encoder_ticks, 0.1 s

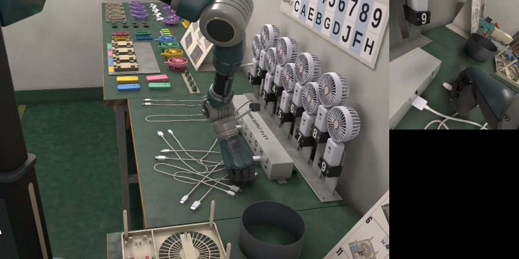R joints 4 74 -67 83 -133 65 7, 157 -577 795, 11 -21 -97, -86 -50 1, 0, tips 18 38 105, 19 50 107, 7 44 69, -10 40 61, -21 39 55. Torso joints 878. Base. Camera -738 -602 1470, 85 17 -51, 22 -97 4
2093,2890,1283,2988,540,2786,2123,0,18,38,105,19,50,107,7,44,69,-10,40,61,-21,39,55,878,0,0,2048

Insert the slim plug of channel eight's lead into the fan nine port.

2092,2909,1285,3012,545,2793,2128,0,20,58,93,23,33,93,7,43,66,-10,40,59,-21,39,54,878,0,0,2048
